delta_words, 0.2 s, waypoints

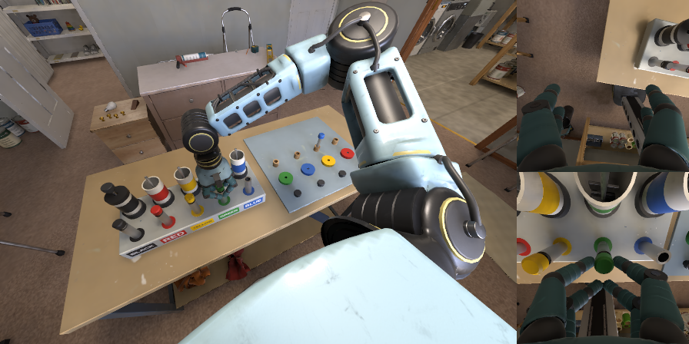R -112 439 273, 2 100 1, 90 -2 43, 22, tips 18 -18 131, 19 21 131, -19 8 128, -19 -8 128. L -519 267 32, 0 100 0, 81 0 58, 112, tips 19 66 131, 19 -66 131, -19 -66 131, -19 66 131. Base. Head -35 52. Camera 590, 0 79 62, 100 0 0

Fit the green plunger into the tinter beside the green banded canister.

R up 2 near 1 open 11t500492500i500507500m500509501r500491501 L right 0 tipaway 0 B500500500
